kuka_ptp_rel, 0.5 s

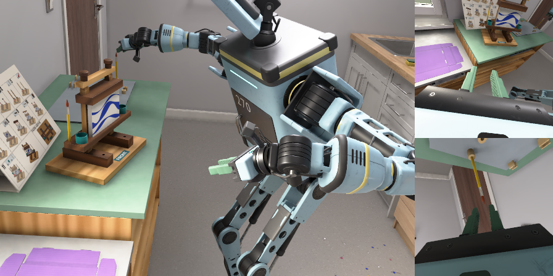R joints 136 107 -112 73 -144 44 -117, 296 -938 189, 30 -81 -50, 95 32 6, 23. L joints 145 104 -116 130 126 -49 -46, 390 313 248, 43 -75 -49, -87 -50 0, 32. Torso joints 435. Base. Camera 830 1068 765, -42 -79 -45, -90 43 8

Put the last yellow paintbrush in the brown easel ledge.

R: PTP_REL {A1 0.32, A2 -3.13, A3 -8.52, A4 -5.67, A5 -1.60, A6 -6.46, A7 4.15}
L: PTP_REL {A1 0.15, A2 0.09, A3 0.32, A4 0.07, A5 0.05, A6 -0.21, A7 0.19}
SET_torso({t1 -1.2})
